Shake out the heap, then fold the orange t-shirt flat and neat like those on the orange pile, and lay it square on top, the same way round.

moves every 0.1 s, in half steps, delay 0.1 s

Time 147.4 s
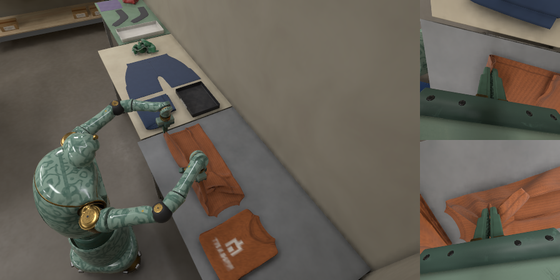C551 R494808429495599509454490588004e457765364 L436835534490599495588511546002e370777532

R473498483 L472498485 B516500499
R471498482 L470498484 B516500499
R469498486 L470500484 B516501500
R467498485 L468500483 B517501500
R468498483 L467498485 B517500500
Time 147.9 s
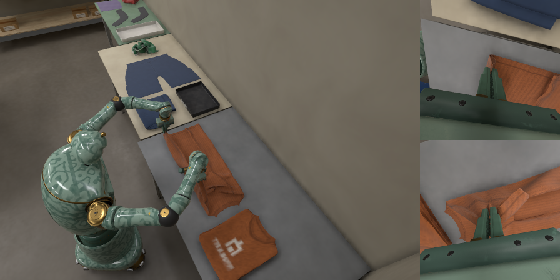C551 R493807429495599509454490588004e464765360 L436835534491599495588510547002e369777542

R471500482 L470498484 B517500500
R468500483 L469498481 B517500499
R468498483 L468500483 B517501499
R470498484 L468500483 B516501500
R470498484 L469500486 B516500500
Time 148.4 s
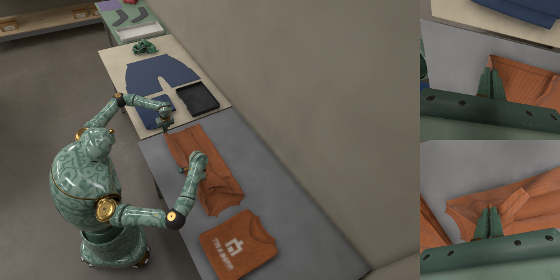C551 R493808429495599509454490588004e472766357 L436835534491599495588510546002e370777550

R470500484 L470498484 B516500500
R473500483 L471498482 B516501499
R472498485 L472500485 B516501499
R471498487 L473500488 B515500500
R474498486 L474498486 B514500500
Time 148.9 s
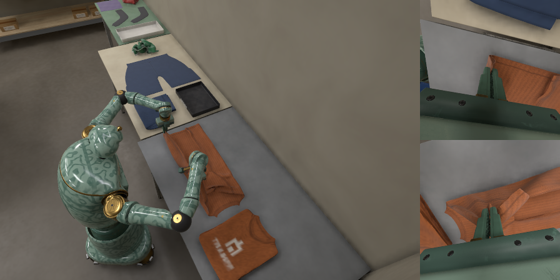C551 R493808429495599509454490588004e478767355 L436835535491599495588511546002e372778557

R476498485 L475498484 B514500500
R477498488 L475500487 B513500500
R479500489 L477500488 B512500500
R479498489 L479498489 B511501500
R479498489 L481498490 B510501500
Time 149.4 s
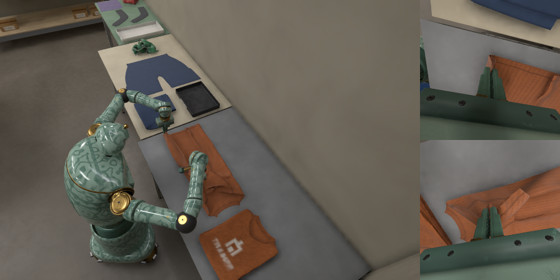C551 R493808429495599509454490588004e483768354 L436835534491599495588511546002e373778562

R481498492 L481500492 B509500500
R484500491 L484500491 B509500500
R487500491 L487498491 B508500499
R488500493 L488500493 B506500499
R488498493 L488498493 B505500500
